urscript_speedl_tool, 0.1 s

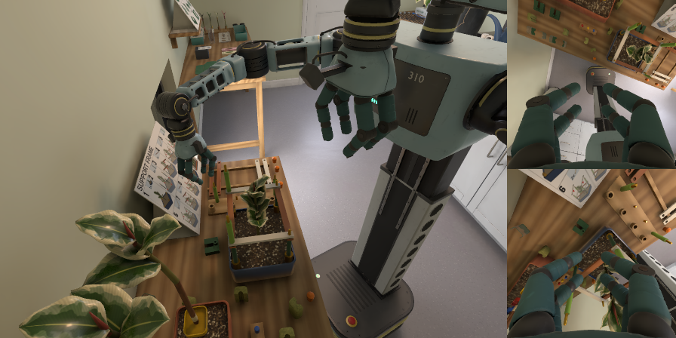R -186 530 603, 15 98 -10, 64 -2 77, 25, tips 19 -21 131, 19 21 131, -19 21 131, -19 -20 131. L 130 240 346, 0 100 0, -45 0 89, 30, tips 19 23 131, 19 -23 131, -19 -23 131, -19 23 131. Base. Camera 834, -4 65 76, 100 6 0

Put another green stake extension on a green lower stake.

speedl(in_tool([0.196, 0.095, 0.135, 0.25, -0.20, 0.92]), a=5) # right
rq_move(197) # right
set_thumb([0.000, 0.000, 0.000]) # right
set_index([0.000, 0.000, 0.000]) # right
set_middle([0.000, 0.000, 0.000]) # right
set_ring([0.000, 0.000, 0.000]) # right
speedl(in_tool([-0.001, 0.004, -0.001, 0.00, 0.00, 0.00]), a=5) # left
rq_move(187) # left
set_thumb([0.000, 0.000, 0.000]) # left
set_index([0.000, 0.000, 0.000]) # left
set_middle([0.000, 0.000, 0.000]) # left
set_ring([0.000, 0.000, 0.000]) # left
set_base([0.000, 0.000, 0.00])
